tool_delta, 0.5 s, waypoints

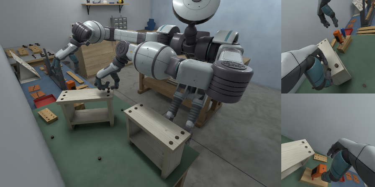R -437 352 803, -9 100 2, -84 -6 -54, 70, tips 21 13 153, 30 103 155, 6 103 155. L -184 416 698, 0 100 0, 99 0 15, 13, tips 24 -34 133, 26 -82 135, 9 -54 93. Base. Camera 646, 0 53 85, 100 0 0

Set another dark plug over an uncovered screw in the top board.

R500500500500500500501t500500500i500500500m500500500 L558632433500500507501t500501500i500500500m500500499 B500500500
